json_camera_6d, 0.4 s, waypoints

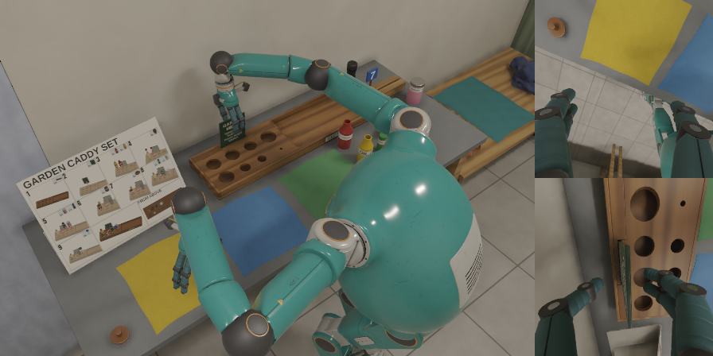R -121 -184 1682, 7 69 72, 58 55 -59, 56, tips 0 -38 146, 12 35 147, -12 35 147. L -164 209 1225, 0 66 75, 55 -62 55, 126, tips 0 75 145, 12 -74 147, -12 -74 147. Base. Camera 2074, 0 -67 -74
{"right": {"position": [-0.121, -0.184, 1.682], "rotation": [0.810, -0.458, 0.366, 0.582, 0.555, -0.594], "gripper": 0.056, "thumb": [0.000, -0.038, 0.146], "index": [0.012, 0.035, 0.147], "middle": [-0.012, 0.035, 0.147]}, "left": {"position": [-0.164, 0.209, 1.225], "rotation": [-0.835, -0.414, 0.363, 0.551, -0.624, 0.555], "gripper": 0.126, "thumb": [0.000, 0.075, 0.145], "index": [0.012, -0.074, 0.147], "middle": [-0.012, -0.074, 0.147]}, "base": [0.000, 0.000, 0.000]}

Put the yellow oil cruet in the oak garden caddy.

{"right": {"position": [-0.121, -0.184, 1.683], "rotation": [0.810, -0.458, 0.366, 0.582, 0.555, -0.594], "gripper": 0.074, "thumb": [0.000, -0.046, 0.145], "index": [0.012, 0.045, 0.147], "middle": [-0.012, 0.045, 0.147]}, "left": {"position": [-0.165, 0.208, 1.225], "rotation": [-0.836, -0.406, 0.370, 0.549, -0.623, 0.557], "gripper": 0.126, "thumb": [0.000, 0.075, 0.145], "index": [0.012, -0.074, 0.147], "middle": [-0.012, -0.074, 0.147]}, "base": [0.000, 0.000, 0.000]}
